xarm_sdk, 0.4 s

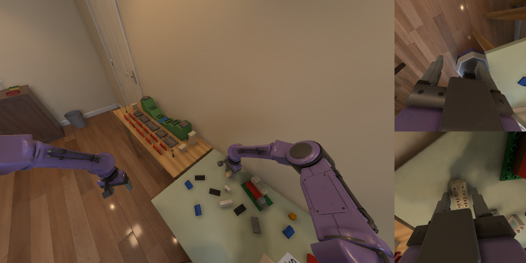R 573 -269 24, 1 0 -100, -93 -36 0, 49. L 475 324 141, 0 0 -100, 9 -100 0, 73. Base. Camera 135 -9 769, 75 -8 -65, -11 -99 0
right.set_servo_cartesian([573.2, -269.4, 23.6, -179.7, -0.1, -69.1])
right.set_gripper_position(448)
left.set_servo_cartesian([474.6, 324.3, 141.3, -180.0, -0.1, 5.4])
left.set_gripper_position(664)
base.move(0.0, 0.0, 0.0)

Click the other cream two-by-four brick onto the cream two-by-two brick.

right.set_servo_cartesian([573.0, -269.5, 20.4, -179.8, -0.2, -68.9])
left.set_servo_cartesian([474.5, 324.4, 141.2, -180.0, -0.1, 5.4])
